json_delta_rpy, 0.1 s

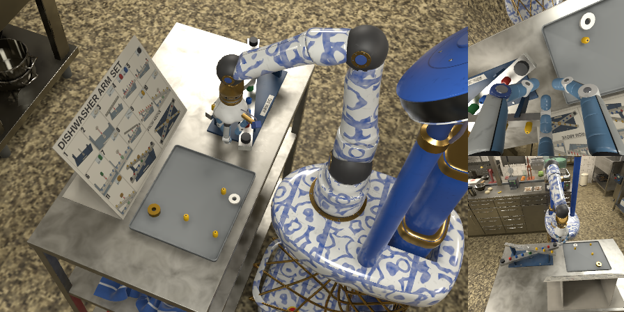R 395 -22 130, -1 0 -100, 78 63 -1, 25, tips 0 -21 146, 17 10 146, -18 10 146. Base. Camera 82 837 1360, 18 -53 -83, -93 -37 3

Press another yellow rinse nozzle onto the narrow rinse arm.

{"arm": {"position": {"x": -5.4, "y": 21.1, "z": -9.1}}}
